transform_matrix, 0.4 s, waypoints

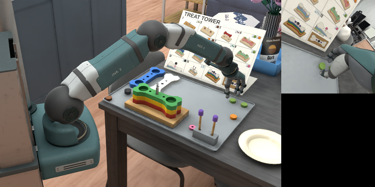R 780 155 50, -2 -1 -100, 98 19 -2, 38, tips 15 21 125, 24 74 126, 7 74 126. Base. Camera -29 -864 834, 30 79 -54, 94 -35 2
matrix: -0.195 0.981 -0.016 0.780 0.981 0.194 -0.007 0.155 -0.003 -0.017 -1.000 0.050; gripper: 0.038; thumb: 0.015 0.021 0.125; index: 0.024 0.074 0.126; middle: 0.007 0.074 0.126
base: 0.000 0.000 0.000

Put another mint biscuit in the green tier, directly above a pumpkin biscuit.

matrix: -0.190 0.982 -0.002 0.788 0.982 0.190 -0.004 0.154 -0.003 -0.003 -1.000 0.038; gripper: 0.039; thumb: 0.015 0.020 0.125
